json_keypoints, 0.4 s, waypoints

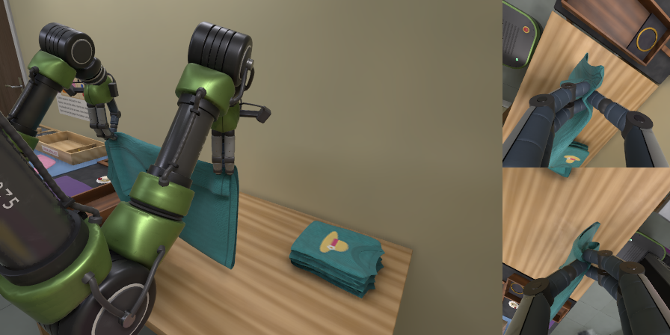R 542 -181 330, 11 7 -99, -83 -54 -13, 0, tips 0 -7 145, 12 5 147, -12 4 147. L 553 190 331, 12 5 -99, 91 40 13, 0, tips 0 9 145, 12 -3 146, -12 -4 146. Base. Camera 90 -502 557, 80 46 -38, 51 -86 3
{"right": {"points": [528.4, -189.1, 449.3, 549.9, -175.1, 331.6, 533.2, -186.0, 329.0], "thumb": [0.0, -7.2, 145.2], "index": [11.5, 4.7, 146.7], "middle": [-11.5, 3.7, 146.7]}, "left": {"points": [538.0, 183.7, 450.1, 561.6, 194.2, 332.5, 543.5, 186.1, 329.9], "thumb": [0.0, 9.5, 144.6], "index": [11.5, -3.4, 146.5], "middle": [-11.5, -4.0, 145.9]}, "base": [0.0, 0.0, 0.000]}

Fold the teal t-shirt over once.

{"right": {"points": [567.4, -187.2, 422.3, 586.5, -176.3, 303.9, 569.1, -186.2, 301.9], "thumb": [0.0, 18.0, 130.3], "index": [11.5, -14.5, 136.4], "middle": [-11.5, -16.4, 136.3]}, "left": {"points": [577.6, 185.3, 423.3, 598.5, 193.5, 305.0, 579.9, 186.4, 302.9], "thumb": [0.0, -14.3, 131.4], "index": [11.5, 16.2, 135.9], "middle": [-11.5, 14.5, 136.1]}, "base": [0.2, 0.2, 0.000]}
